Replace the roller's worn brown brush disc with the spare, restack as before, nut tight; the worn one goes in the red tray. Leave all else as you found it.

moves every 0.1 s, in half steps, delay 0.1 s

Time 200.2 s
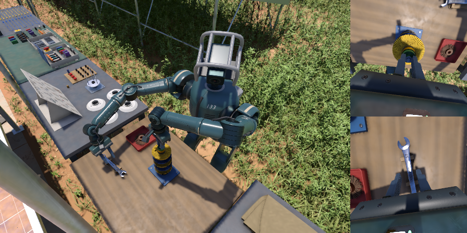C546 R403746405529593476436500423038e430681478 L478703396500600500456500590016e545640364

L500500500501610503500
L500500500501610503500e496524486
L500500500499610502500
L500500500499608502500
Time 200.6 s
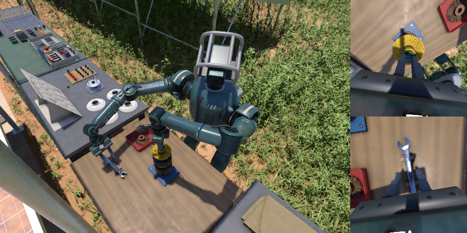C546 R403746405529593476436500423038e430681478 L478703396500600500525500597016e544645361

L500500500499610502500
L500500500499610502500
L500500500500610500500e496520491
L500500500500608500500
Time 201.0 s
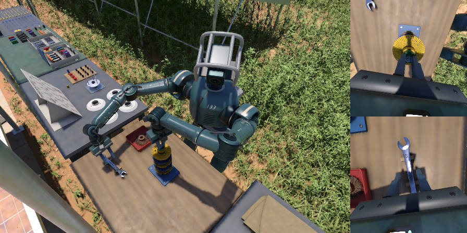C546 R403746405529593476436500423038e430681478 L478703396500600500587500549016e543651358

L500500500499608502500
L500500500501608503500
L502500501501608503500
L502500501499610502500e496516495
